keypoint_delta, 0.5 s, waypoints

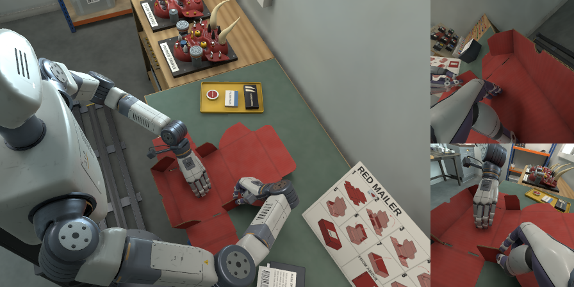R 77 1107 471, -40 90 -18, -36 2 93, 0, tips 14 42 122, 17 53 123, 7 44 65, -10 41 57, -21 41 52. L -79 1166 567, 13 99 4, -45 2 89, 96, tips 15 9 124, 21 -102 125, 4 -105 125, -13 -102 122, -29 -102 104. Camera 1181, 0 84 54, 100 0 0

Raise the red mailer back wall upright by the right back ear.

R435482475564522529566522529t506533480i507468479m500501498r499501499l500501499 L500511499502498491491502514t502493502i499501501m499501501r500500500l500500500
